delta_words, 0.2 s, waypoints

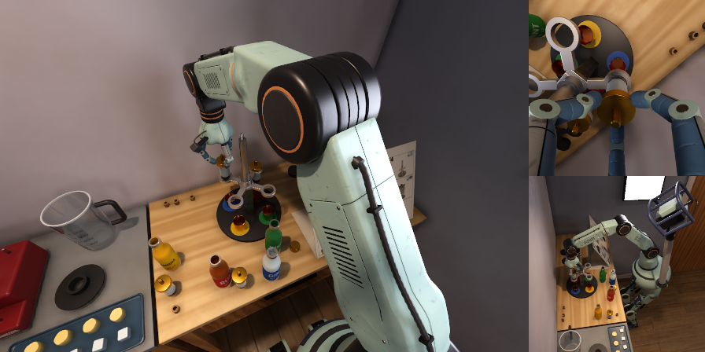R -132 458 495, 2 100 0, -59 1 80, 37, tips 0 -27 146, 22 13 146, -23 13 146. Base. Camera 712, 0 73 68, 100 0 0

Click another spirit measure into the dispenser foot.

R down 12 close 15t500520491i476485486m525486486 B500500500
